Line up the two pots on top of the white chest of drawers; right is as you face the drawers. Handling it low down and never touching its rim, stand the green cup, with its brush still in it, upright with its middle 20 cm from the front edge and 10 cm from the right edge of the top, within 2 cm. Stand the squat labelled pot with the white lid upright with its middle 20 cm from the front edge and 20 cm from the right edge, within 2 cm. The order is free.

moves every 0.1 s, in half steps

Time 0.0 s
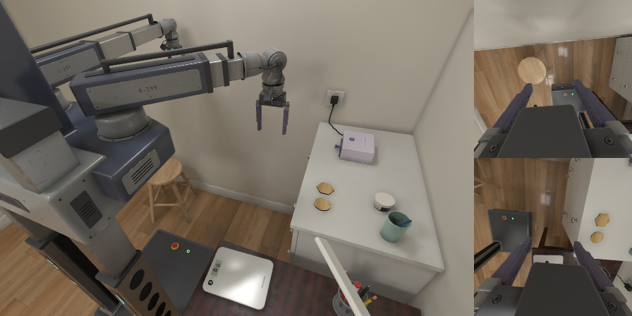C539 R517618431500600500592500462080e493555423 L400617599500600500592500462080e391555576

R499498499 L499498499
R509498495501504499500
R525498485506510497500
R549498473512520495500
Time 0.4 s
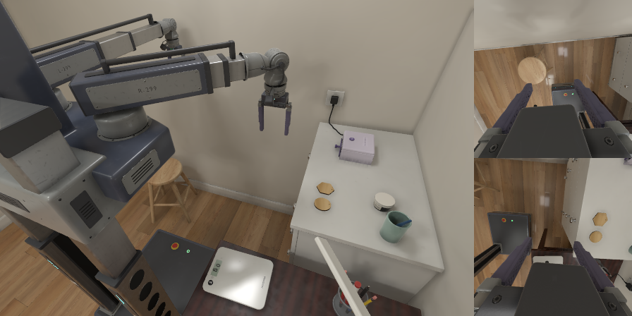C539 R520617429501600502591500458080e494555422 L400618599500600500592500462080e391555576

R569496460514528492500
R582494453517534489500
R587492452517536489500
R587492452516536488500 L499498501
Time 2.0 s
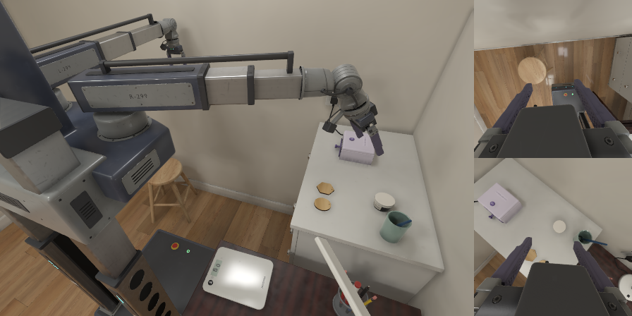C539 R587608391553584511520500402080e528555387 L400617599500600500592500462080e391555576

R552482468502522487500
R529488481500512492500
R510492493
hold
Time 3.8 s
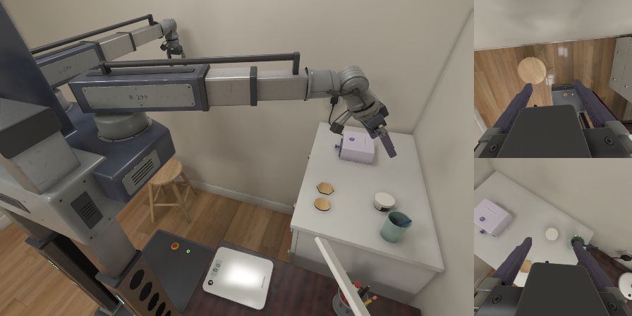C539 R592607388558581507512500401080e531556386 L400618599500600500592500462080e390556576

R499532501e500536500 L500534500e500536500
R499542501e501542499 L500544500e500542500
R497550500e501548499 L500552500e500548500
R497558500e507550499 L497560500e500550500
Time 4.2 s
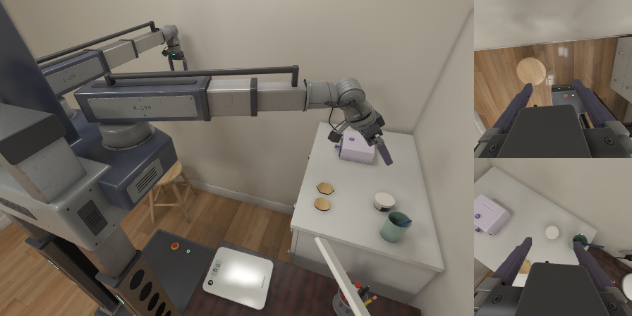C539 R592615388557582507512500401080e531564386 L400626599500600500592500462080e391564576

R499558499e507550499 L497562500e500550500
R500558500e507550499 L497562500e500550500
R499556501e504550499 L499562501e500550500
R497554500e501550499 L499562501e500550500
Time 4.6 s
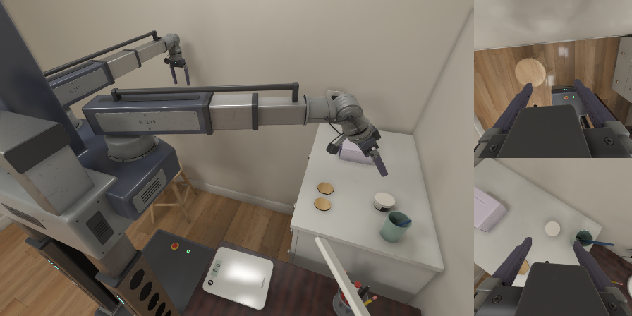C539 R592626388556583506512500401080e532574386 L400636599500600500592500462080e391574576

R497554500e500550500 L499562501e500550500
R497554500e501550499 L497560500e500550500
R499554501e501548499 L497560500e500548500
R499554501e501550499 L497560500e500550500
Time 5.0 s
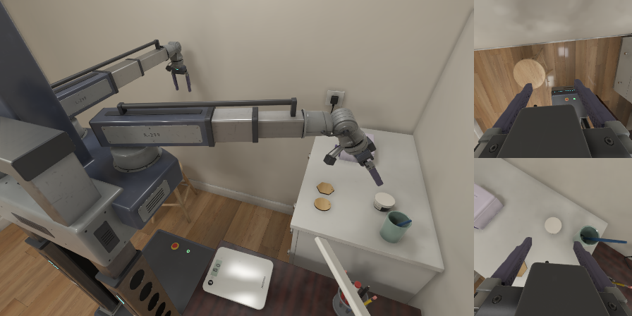C539 R592634388556583506512500401080e532584386 L400645599500600500592500462080e390584576

R500554500e501550499 L500560500e500550500
R499554499e501550499 L500560500e500550500
R499556499e501550499 L500564500e500550500
R497554500e501550499 L497562500e500550500
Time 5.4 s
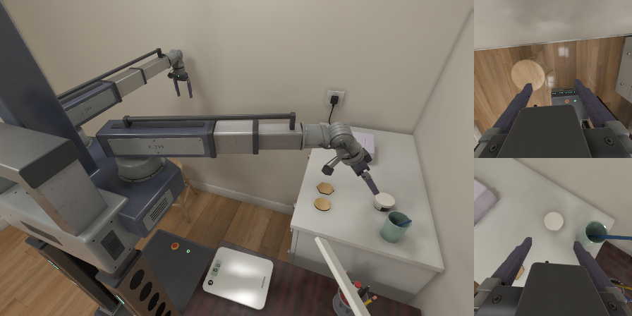C539 R592646388556583506512500401080e532594386 L400656599500600500592500462080e391594576

R499552501e500548500 L497560500e500548500
R499554501e500550500 L497560500e500550500
R499554501e501550499 L499560501e500550500
R497556500e501550499 L499562501e500550500
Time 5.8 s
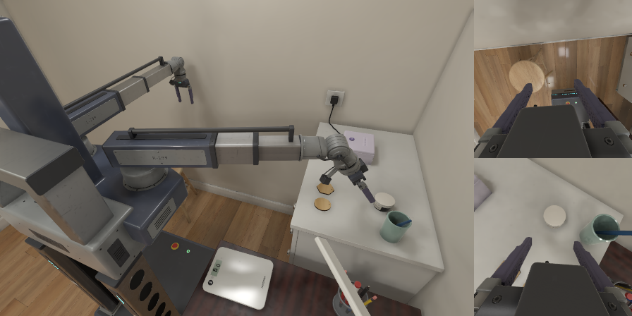C539 R592656388556582506512500401080e532604386 L400666599500600500592500462080e390604576

R497554500e501550499 L499562501e500550500
R497552500e501550499 L499560499e500550500
R500552500e500550500 L499558499e500550500
R500546500e499550499 L499554499e500550500
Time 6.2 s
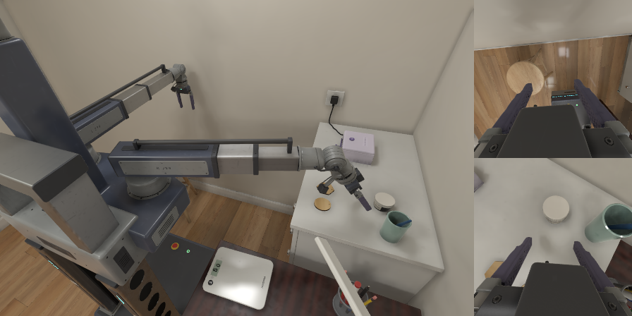C539 R592664388556582507512500401080e531614386 L400675599500600500592500462080e391614576

R500538500e493546498 L499544501e500546500
R497526500e493532498 L499532501e500532500
R497514500e499518499 L499516501e500518500
hold
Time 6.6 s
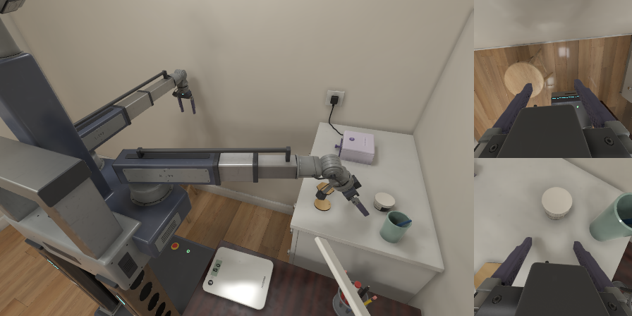C539 R592672388558581507512500401080e531621386 L400683599500600500592500462080e391621576

hold
hold
R514498500
R534500504500500503500
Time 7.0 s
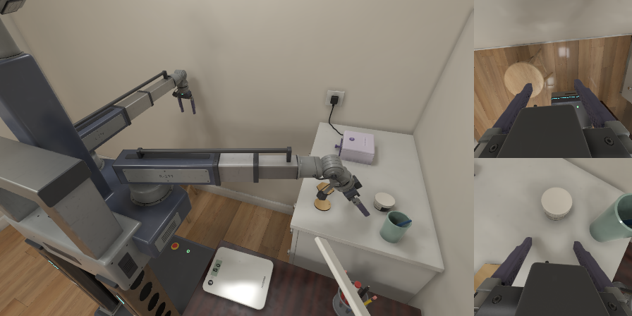C539 R593672388557582507512500401080e531621386 L400683599500600500592500462080e391621576

R563504506500500506500
R585506509498500507500
R590504509500500506500
R579502508
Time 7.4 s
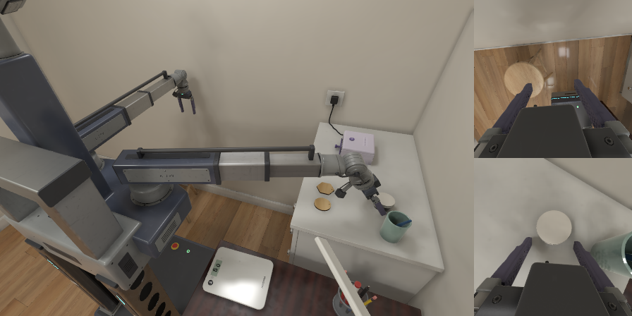C539 R607673389554584506512500401080e548621387 L400683599500600500592500462080e391621576

R556500508500500503500
R535498505
hold
R503496500
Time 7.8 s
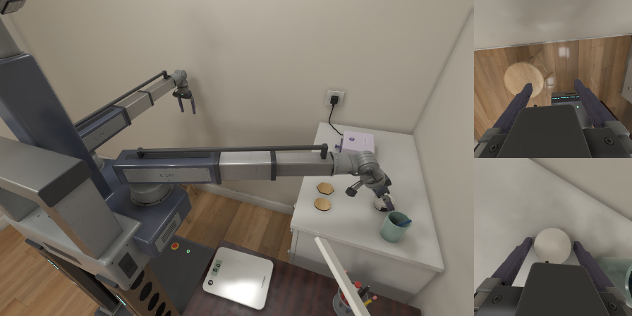C539 R616674390553584506512500401080e557621387 L400683599500600500592500462080e391621576

R499496501500500500493
hold
hold
hold
R499496499500500500493
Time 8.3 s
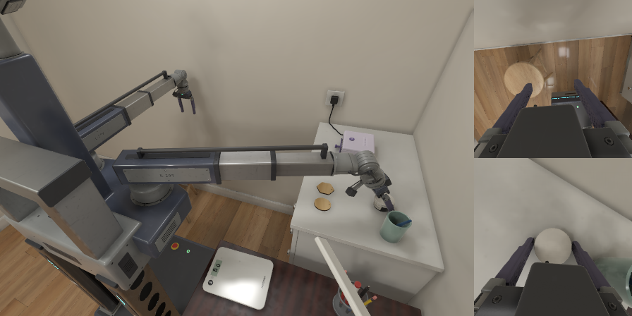C539 R616674390553585506512500401073e557621388 L400683599500600500592500462080e391621576

hold
R499496499500500500493
hold
hold
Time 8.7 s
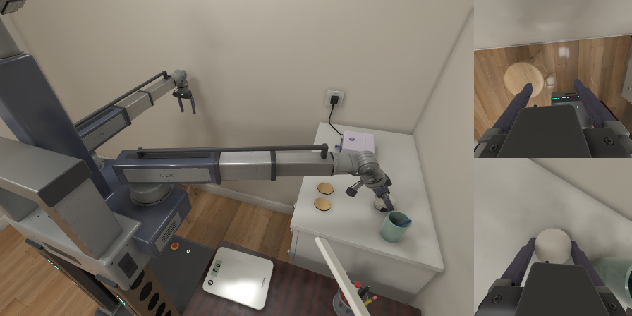C539 R616674390553584506512500401063e558621387 L400683599500600500592500462080e391621576

R497496500500500500493
R497494500500500497500
R499488501502500493500
R500480500502500487500
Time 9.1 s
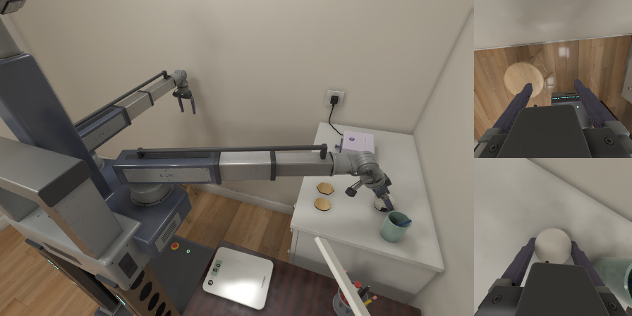C539 R616673390555584507512500401063e557621387 L400683599500600500592500462080e391621576

R500472500502500482500
R500468500502500479500
R499474501502500485500
hold
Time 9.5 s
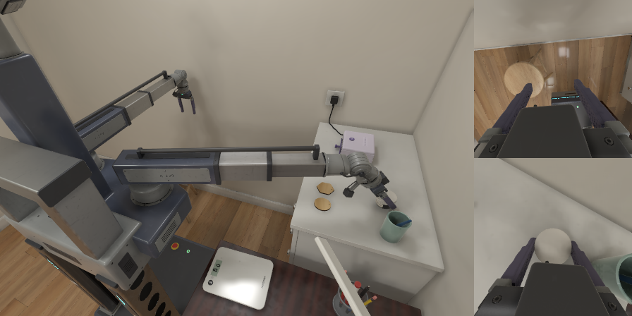C539 R616669390563577508512500401063e551621387 L400683599500600500592500462080e391621576

hold
hold
R484496507
R468496516500502500500
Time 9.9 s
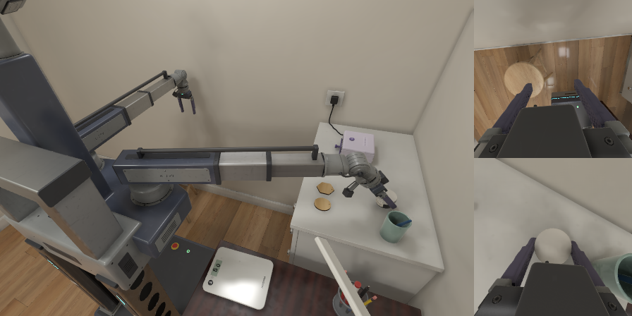C539 R616669390565576508512500401063e550621387 L400683599500600500592500462080e391621576

R441496531500506500500
R424498541499510501500
R414506545498512507500
R421512541498510513500
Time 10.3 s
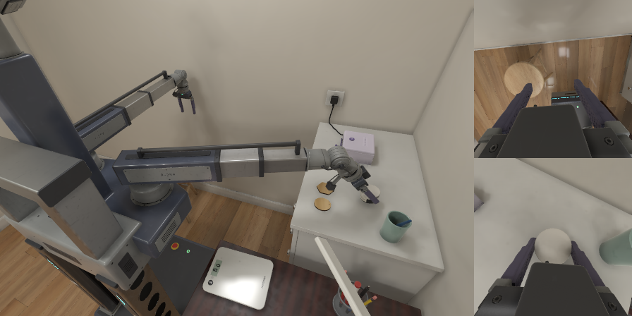C539 R603669398564577504506500400063e538621395 L400683599500600500592500462080e391621576

R448520527499506517500
R474520513501502518500
R493516504501500516500
R497510500500500511517
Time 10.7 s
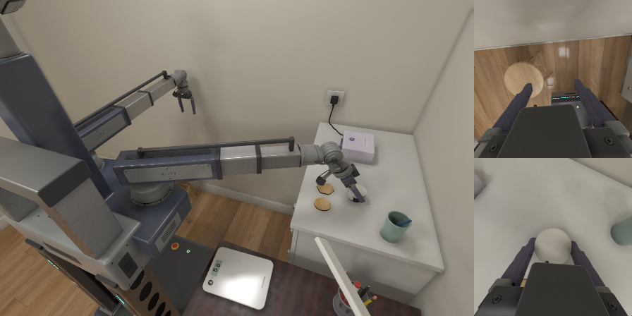C539 R596673401555583502503500400063e536621399 L400683599500600500592500462080e391621576

R497504500
hold
hold
hold
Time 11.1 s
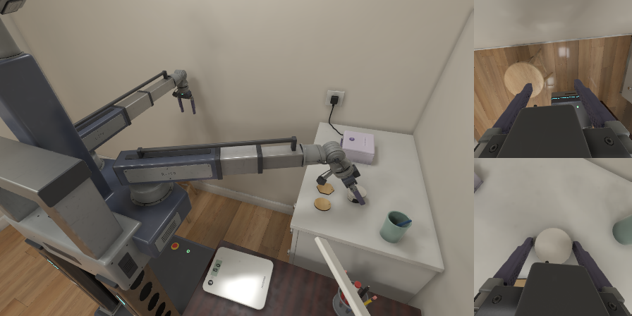C539 R596674401553585502503500400080e537621399 L400683599500600500592500462080e391621576

hold
hold
hold
hold
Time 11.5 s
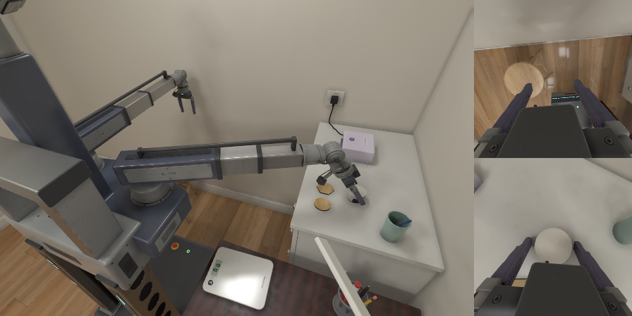C539 R596674401553585502503500400080e537621399 L400683599500600500592500462080e391621576

hold
hold
R499496499
hold
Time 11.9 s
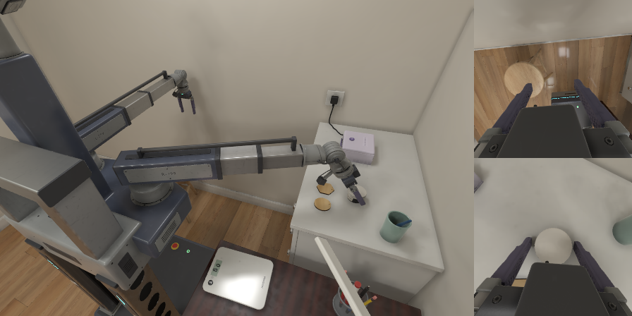C539 R596674401553585502503500400080e537621399 L400683599500600500592500462080e391621576

hold
R500498500
hold
R492496500
R477496499
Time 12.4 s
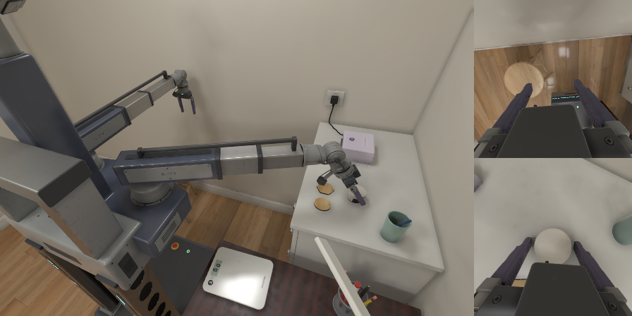C539 R596674401553585502503500400080e537621399 L400683599500600500592500462080e391621576

R453492497500500497500
R430488492500500492500
R419480475500506486500
R427474448499516482500
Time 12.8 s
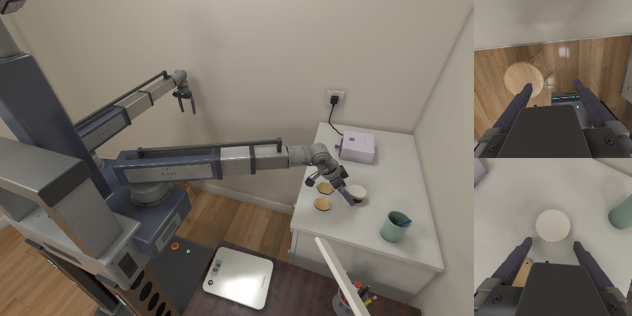C539 R584672399557582501502500400080e523621398 L400683599500600500592500462080e391621576

R452470425499524479500
R482468413499530479500
R510468408498530480500
R527470409496532481500
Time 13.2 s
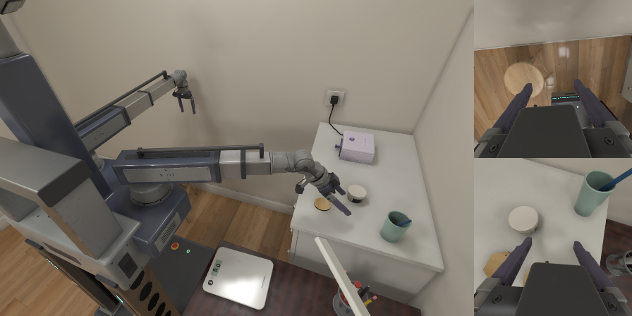C539 R579667384567573490484500401080e512621391 L400683599500600500592500462080e391621576

R535472415496526484500
R534480430498520489500
R527486444497512494500
R520492462497506497500
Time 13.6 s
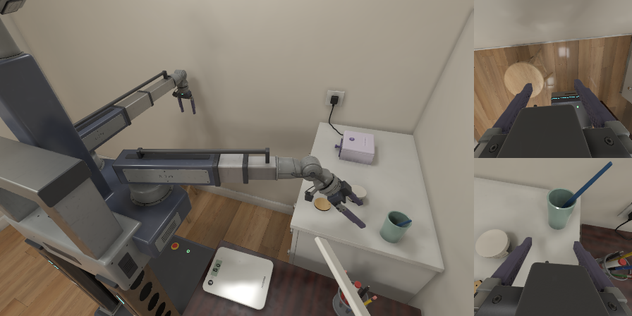C539 R585663370570568479471501404080e516621385 L400683599500600500592500462080e391621576

R511494479
hold
hold
hold
hold
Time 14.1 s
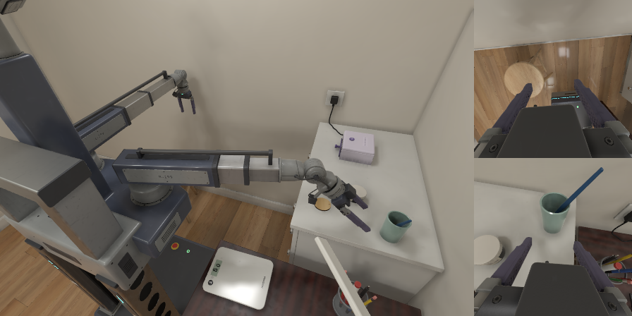C539 R587663366571567477470500405080e518621383 L400683599500600500592500462080e391621576

hold
hold
R500498503
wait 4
R499508499e499510499 L499508499e500510500
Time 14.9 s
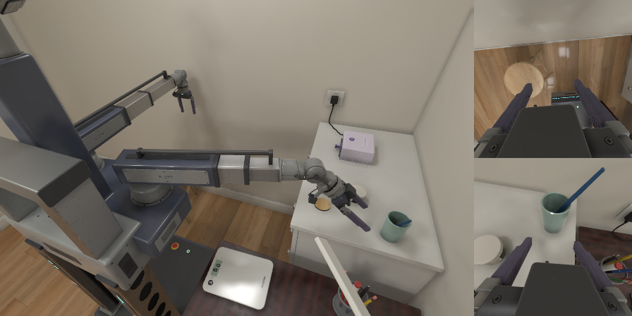C539 R587663367571567477470500405080e518621383 L400683599500600500592500462080e391621576

R499524499e499526499 L499526499e500526500
R497540500e500542500 L500542500e500542500
R499546501e499548501 L499548501e500548500
R499538501e500542500 L499540501e500542500
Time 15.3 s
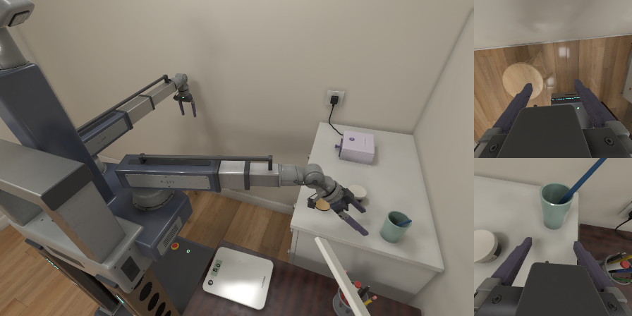C539 R587670367571567477470500405080e518627383 L400690599500600500592500462080e391627576

R500522500e500526500 L497524500e500526500
hold
hold
hold
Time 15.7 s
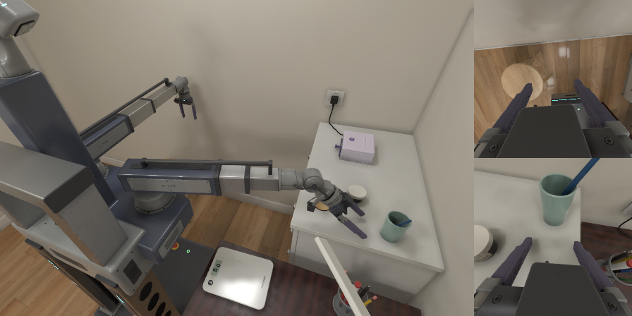C539 R587673367571567477470500405080e518631383 L400693599500600500592500462080e390631576

hold
R513500496501500501500
R531502490
R559506481501500504500
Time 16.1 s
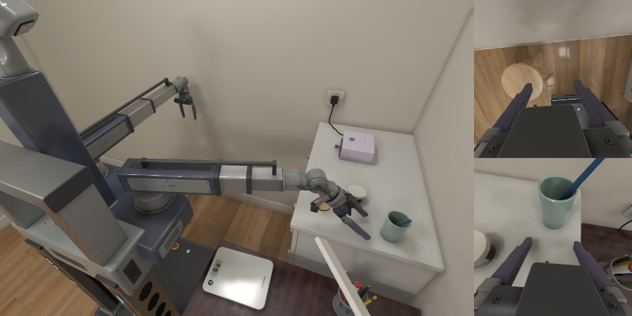C539 R591673365570568478470500405080e521631382 L400693599500600500592500462080e390631576

R579508476503500506500 L500498500
R584506473503500506500
R574504477501500504500
R553500483
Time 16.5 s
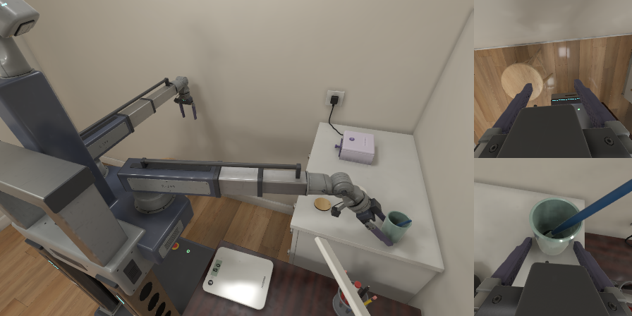C539 R607675361568570479470500405080e538631378 L400693599500600500592500462080e391631576

R531498490
R514496495
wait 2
R497496500500500500493
hold
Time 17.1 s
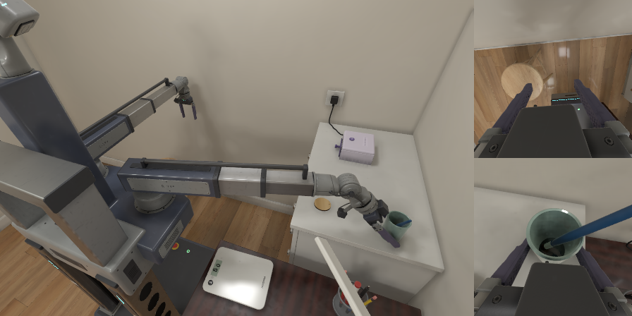C539 R610675359568571479470500405080e542631376 L400693599500600500592500462080e391631576

hold
hold
R499498501500500500493
hold
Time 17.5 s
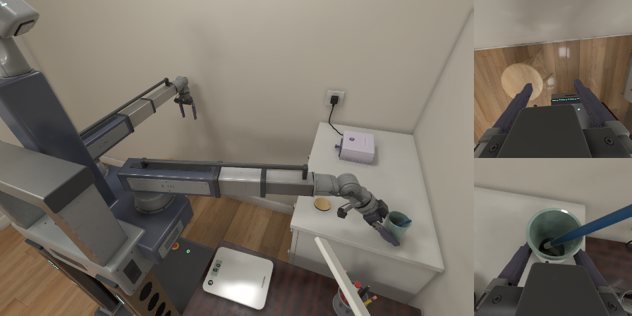C539 R610675359568571479470500405068e542631376 L400693599500600500592500462080e391631576

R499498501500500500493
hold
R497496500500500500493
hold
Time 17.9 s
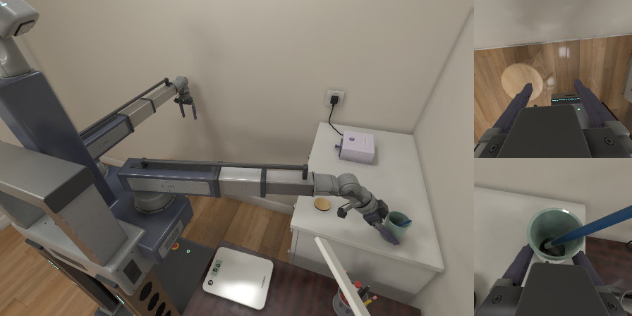C539 R610675360567571479470500405061e542631376 L400693599500600500592500462080e391631576

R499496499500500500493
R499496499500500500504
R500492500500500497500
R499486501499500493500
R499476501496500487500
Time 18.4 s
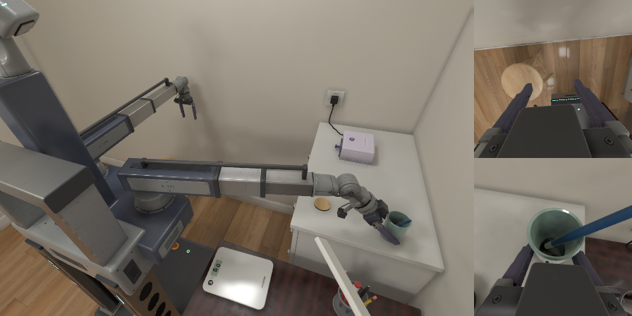C539 R610675359568570479470500405061e542631376 L400693599500600500592500462080e391631576

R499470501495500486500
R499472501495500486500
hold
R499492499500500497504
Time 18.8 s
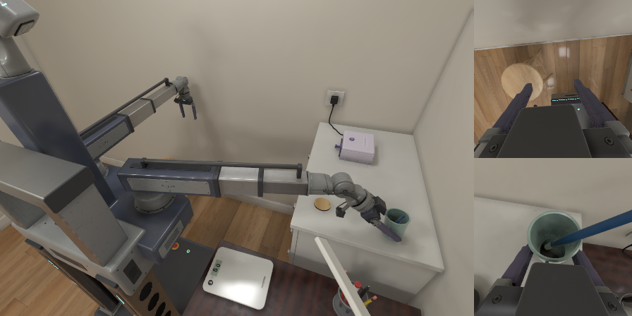C539 R610670360574563477470500405062e538631378 L400693599500600500592500462080e391631576

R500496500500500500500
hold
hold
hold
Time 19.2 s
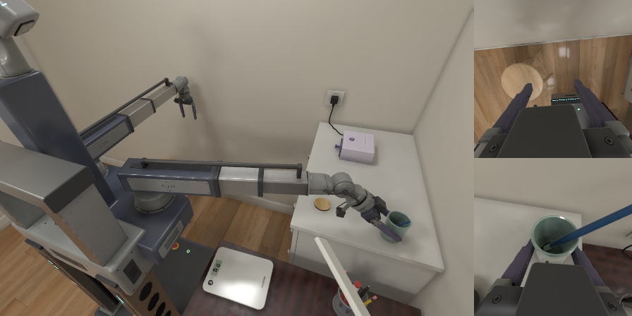C539 R610670360574563476470500405063e538631378 L400693599500600500592500462080e391631576

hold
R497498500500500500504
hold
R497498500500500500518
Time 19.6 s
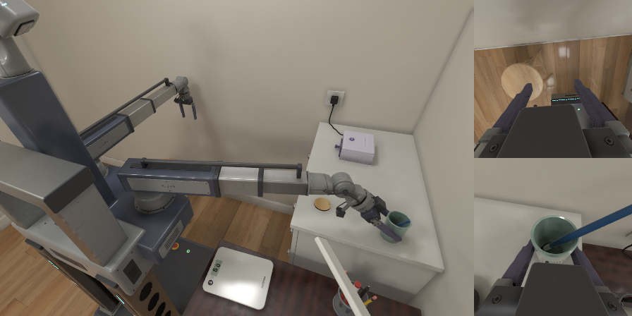C539 R610670360574563476470500405062e538631378 L400693599500600500592500462080e391631576

hold
hold
hold
hold
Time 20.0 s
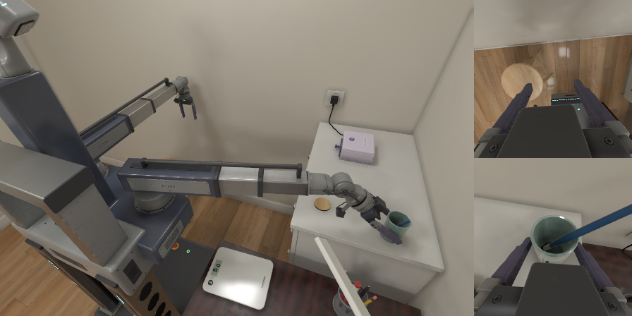C539 R610670360574563476470500405080e538631378 L400693599500600500592500462080e391631576

R499504499501500504500
R499514499504500510500
R499522499505500514500
R497520500505500514500
